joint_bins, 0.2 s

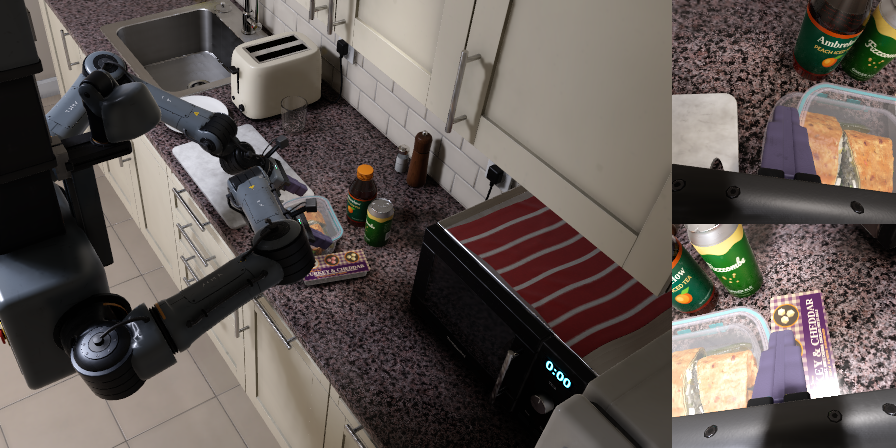R joints 101 1 -109 86 -80 -37 12, 619 -6 100, 75 -18 -64, -25 -97 -3, 0. L joints 105 44 -118 102 -31 -26 -53, 666 184 101, 74 -19 -64, -23 -97 2, 0. Torso joints 480. Base. Camera -83 -979 1318, 43 58 -69, 84 -55 7

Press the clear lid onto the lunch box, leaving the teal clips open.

128 128 129 127 128 128 128 0 128 128 128 128 128 128 128 1 128 128 128 128
